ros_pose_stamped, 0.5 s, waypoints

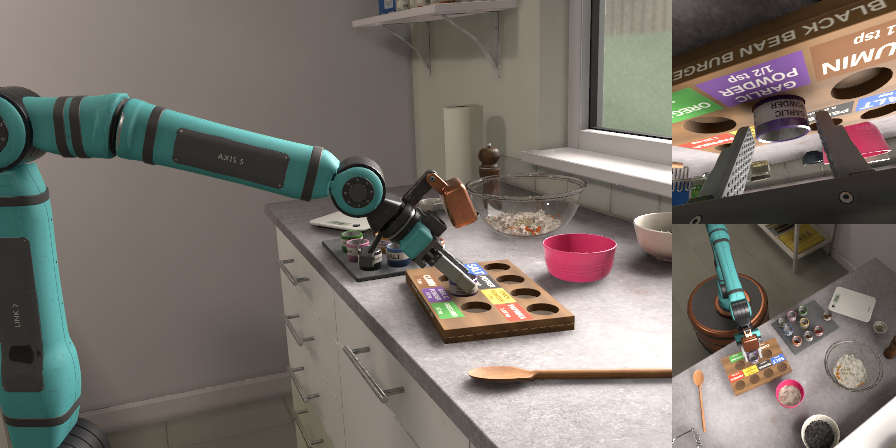R 640 -407 47, 58 -40 -71, 57 82 0, 56. Camera -75 -1156 410, 52 81 -25, 83 -56 -7
pose: {position: {x: 0.6396, y: -0.4072, z: 0.0473}, orientation: {x: 0.277, y: 0.882, z: -0.113, w: 0.364}}
gripper: {position: 0.0556}

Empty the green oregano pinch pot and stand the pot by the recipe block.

pose: {position: {x: 0.6455, y: -0.3525, z: 0.0936}, orientation: {x: 0.222, y: 0.898, z: -0.090, w: 0.369}}
